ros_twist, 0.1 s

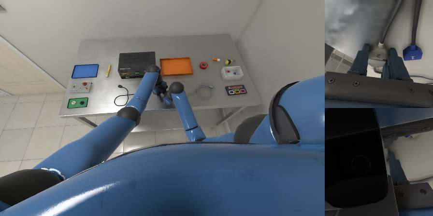R 466 -145 865, 17 11 -98, 51 -86 0, 38. L 507 -120 868, -30 -19 -94, 52 -86 1, 38. Camera 89 -14 1629, 41 -10 -91, -23 -97 0

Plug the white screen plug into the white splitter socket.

right_twist: {linear: {x: -0.001, y: -0.007, z: -0.005}, angular: {x: 0.05, y: 0.00, z: -0.02}}
right_gripper: {position: 0.062}
left_twist: {linear: {x: -0.001, y: 0.001, z: -0.006}, angular: {x: 0.00, y: 0.00, z: 0.00}}
left_gripper: {position: 0.062}
